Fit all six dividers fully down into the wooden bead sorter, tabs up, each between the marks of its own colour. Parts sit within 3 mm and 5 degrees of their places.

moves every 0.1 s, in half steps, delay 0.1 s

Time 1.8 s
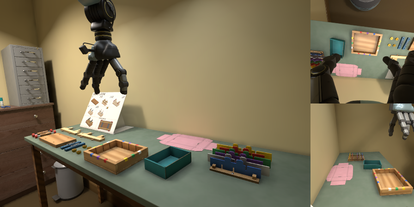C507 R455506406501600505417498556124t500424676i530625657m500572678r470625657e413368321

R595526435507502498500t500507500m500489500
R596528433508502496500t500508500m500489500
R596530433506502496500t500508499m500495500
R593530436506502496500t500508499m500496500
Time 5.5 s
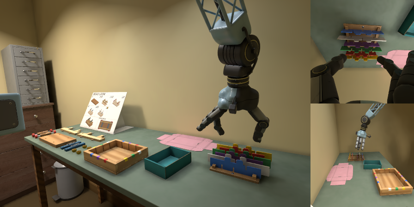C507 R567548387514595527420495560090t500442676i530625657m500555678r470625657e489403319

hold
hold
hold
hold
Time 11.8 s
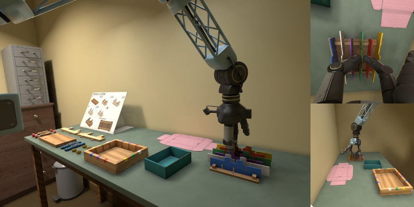C507 R568567400507599509561489578000t500487676i530625657m500511679r470625657e488415366

R500498500t500512494i500493506m500480490r500493506
R500488500t500513493i500491508m500480489r500491508
R500474500t500514494i500492506m500479490r500492506
R500452500i500492506r500492506
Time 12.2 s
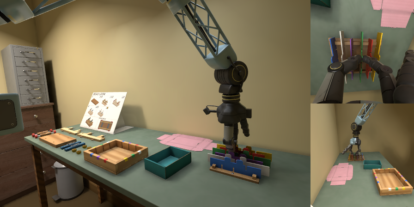C507 R568566400507599509561489578000t500488675i530619662m500509677r470619662e488414366

R494434500i500493505r500493505
R465428505
R430438513
R403460520
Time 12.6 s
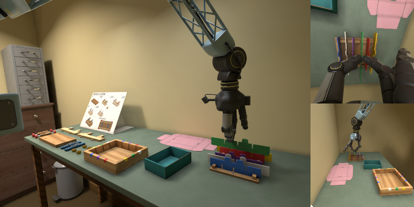C507 R565553400507599509561489578000t500489675i530607671m500509678r470607671e482405365

R387482524499500502500
R381494524e437450524
R379498523
R378500525
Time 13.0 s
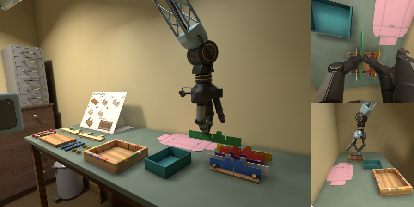C507 R542548405507599509561489578000t500489675i530606672m500509678r470606672e468392368

R381500524
R381498524
R378498525
R378500525501500503500
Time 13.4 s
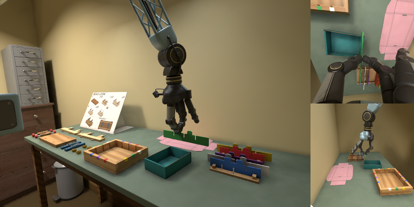C507 R516548410507599509562489578000t500489675i530606672m500509678r470606672e455383372

R379500523
R381500524
R379500523
R381500524499500502500
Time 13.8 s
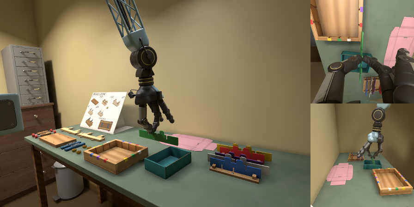C507 R489548415506599510562488578000t500489675i530606672m500509678r470606672e442377375

R381500524
R385502523
R394504522501500503500
R412508517
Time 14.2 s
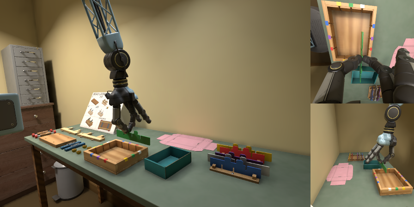C507 R463548420506599509562489578000t500489675i530606672m500509678r470606672e427373381

R435514512
R464518507499500502500
R487520502
hold
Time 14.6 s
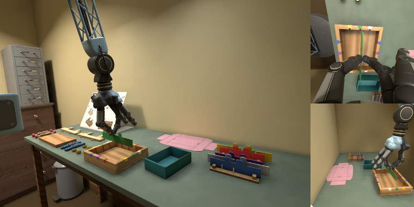C507 R448551423505599510562489578000t500489675i530606672m500509678r470606672e421373385

hold
R500500500
hold
hold
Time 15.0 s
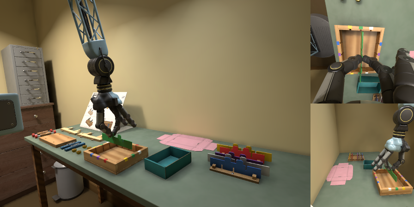C507 R448552423505599510562489578000t500489675i530606672m500509678r470606672e422374386

hold
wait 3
R500502500
R497506501503500499500
R496510501
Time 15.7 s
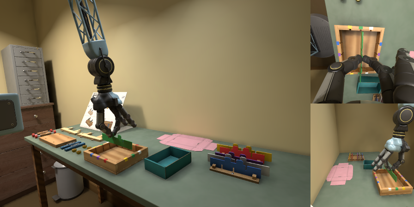C507 R448552423505599510562489578000t500489675i530606672m500509678r470606672e423374386

R496510501502500501500
R497510501504500499500
R497510501
R496510501
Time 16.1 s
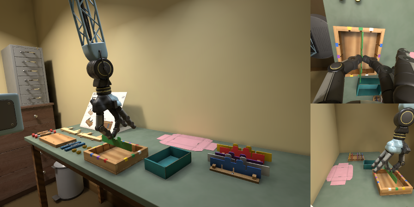C507 R447555423505599512562487577000t500489675i530606672m500509678r470606672e426376387

R497510501
R498510499
R501510498
R500512500
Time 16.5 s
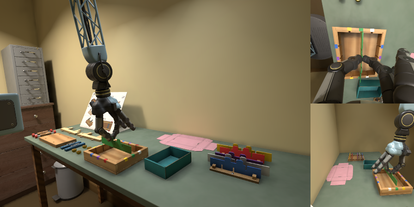C507 R446557423506599512562487577000t500489675i530606672m500509678r470606672e428377388

R500510500499500497500
R501506498496500494500
R501504498496500492500
R500506500497500495500
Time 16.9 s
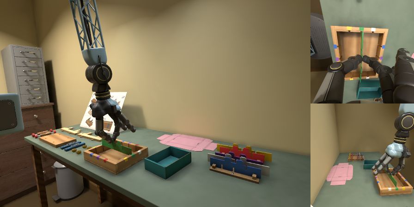C507 R447559423507599511562487577000t500489675i530606672m500509678r470606672e426379391

R500508500
R500508500
R499508502
R499510502502500501500
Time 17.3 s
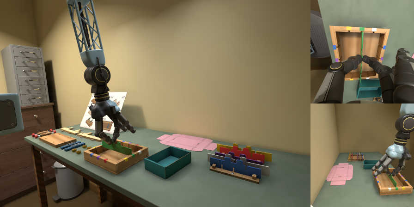C507 R446561423509599510562486578000t500489675i530606672m500509678r470606672e423380395

R500510500
R500510500
R497512501
R500512500
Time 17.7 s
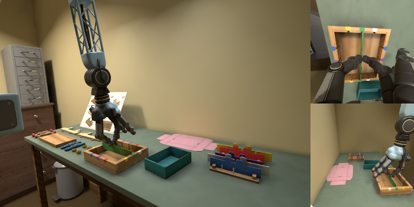C507 R446563423509599511562486577000t500489675i530606672m500509678r470606672e426382395

R500510500
R500510500498500499500
R500512500
R500512500
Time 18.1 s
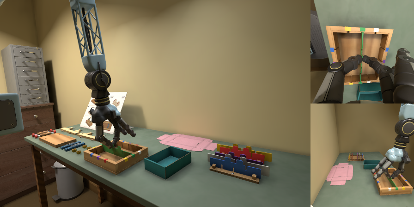C507 R446565423509599510562486578000t500489675i530606672m500509678r470606672e426384398

R500506500
R500502500
hold
hold
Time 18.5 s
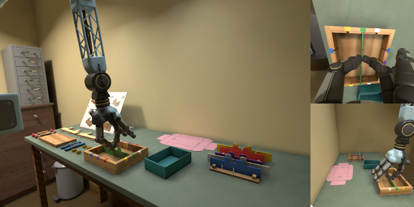C507 R446567423509599510562486578000t500489675i530606672m500509678r470606672e427385399

R500500500t500508496i500501499m500487494r500501499
Rt500501499i500501500m500498499r500501500
R500500500t500499500i500501500m500501500r500501500
hold
Rt500499500
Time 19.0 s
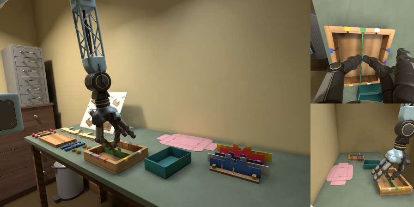C507 R446567424509599510562486578000t500487675i530606672m500510678r470606672e427385399

R500498500m500501500
R500488500t500496500m500504500
R503476499t500492500i500509494m500508500r500509494
R511458497i500511492r500511492
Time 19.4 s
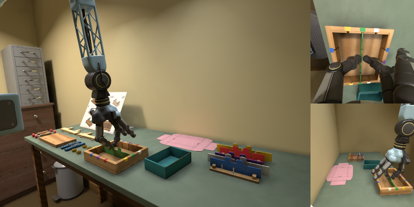C507 R446565424509599510562487578005t500485676i530605672m500513678r470605672e426384398

R529448495t500496500i500515488m500504500r500515488
R564456490i500511491r500511491
R599472486i500510492r500510492
R618486482i500506495r500506495
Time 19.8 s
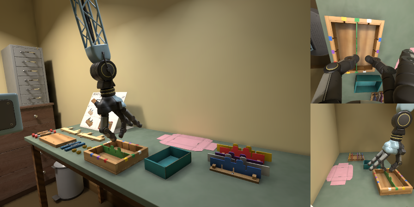C507 R456556422509599510562486578015t500479676i530616665m500518678r470616665e425377390

R620492481497500501500i500505496r500505496
R620496481i500505496r500505496
R622500481e564520477
R623502479e564522477
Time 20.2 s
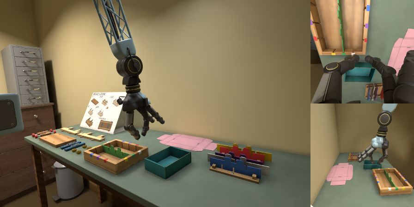C507 R483554418508599509561488578015t500479676i530623659m500518678r470623659e439379383

R620500481500500500500i500502498r500502498e563524476
R620500481e561528476
R620500481i500503497r500503497e560530478
R620500481500500500500e559532480
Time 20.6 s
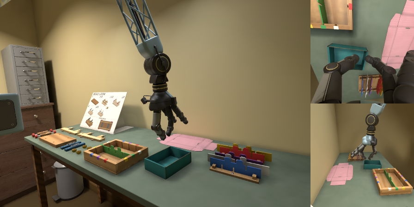C507 R509554414508599509561488578015t500479676i530622659m500518678r470622659e453385377

R619500483e557536481
R619500483e557540481
R620500481500500500500e556542483
R620500481
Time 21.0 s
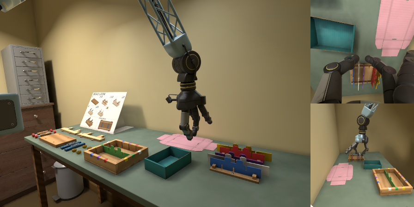C507 R536554410507599508561489578015t500479676i530622659m500518678r470622659e466393373

R620502481
R613504483
R604506484500500500500
R586510488
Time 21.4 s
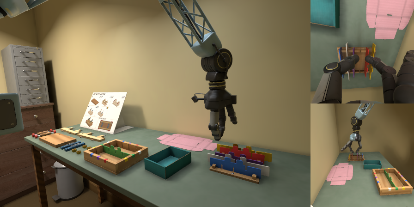C507 R561555406506599508561490578015t500479676i530622659m500518678r470622659e479404369

R566514490
R537518495
R514518496
R503510499
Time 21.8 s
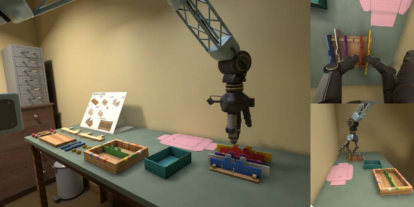C507 R573558404506600508561490578015t500479676i530622659m500518678r470622659e487414368

hold
hold
hold
hold
R499510502t500503500i500502498m500497500r500502498
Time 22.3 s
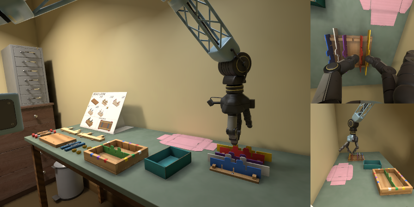C507 R574559404506599508561490578015t500479676i530622659m500518678r470622659e487415368

R501518504t500501499m500498499
R501522504t500506498i500500499m500491497r500500499
R502518501t500502500i500503497m500498500r500503497
R500516500t500501500m500498500
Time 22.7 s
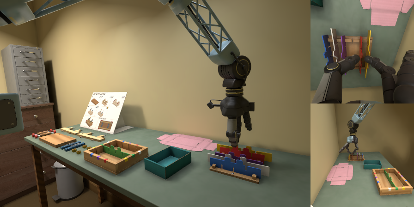C507 R574562405506599508561490578010t500482675i530621660m500515677r470621661e488417369

R500516500t500506498i500502498m500491497r500502498
R498514499t500501501i500505496m500501501r500505496
R499508497t500502500i500504496m500497500r500504496
R501504498t500504499i500500499m500493498r500500499
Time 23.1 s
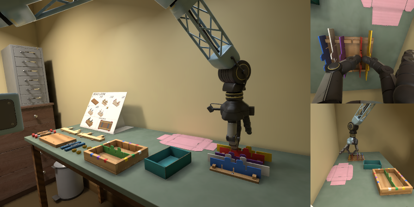C507 R574566405506599508561490578000t500485674i530619662m500509676r470619662e489419369

R500502500t500505498i500494504m500492497r500494504
Rt500504499i500493505m500496498r500493505
Rt500502500m500499500
Rt500501500i500502498m500499500r500502498
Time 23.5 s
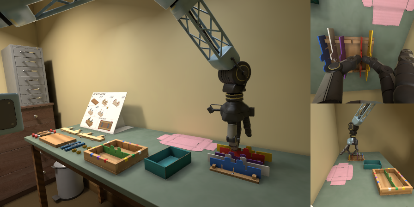C507 R574566405506599508561490578000t500486675i530611668m500508676r470611668e489419369

Rt500500499i500505497m500499500r500505497
R498502499t500499500
R498504499m500500499
Rt500499500
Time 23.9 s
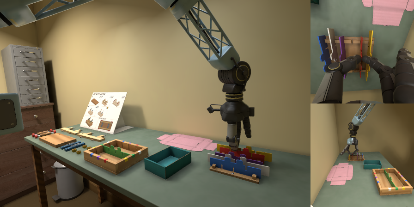C507 R574566405506599508561490578001t500485675i530609670m500509677r470609670e489419369

Rt500498500m500501500
Rt500498500m500502500
Rt500498500
Rt500499500i500504497m500503500r500504497
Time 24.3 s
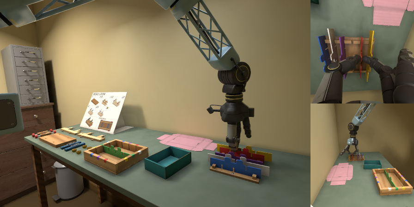C507 R573567405506599508561490578004t500483675i530610669m500511676r470610669e490419369

Rt500498501i500513489m500503502r500513489
Rt500502501i500514488m500499502r500514488
Rt500503501i500512490r500512490
Rt500504500m500496500
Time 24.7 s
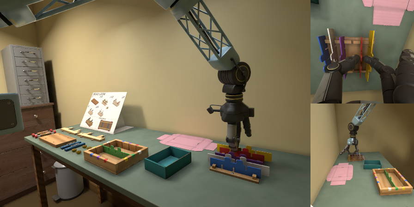C507 R573567405506599508561490578007t500482675i530616664m500513678r470616664e490419369

Rt500505500m500495500
R500498500t500505500
Rt500501500m500498499
Rt500506497i500499501m500489494r500499501
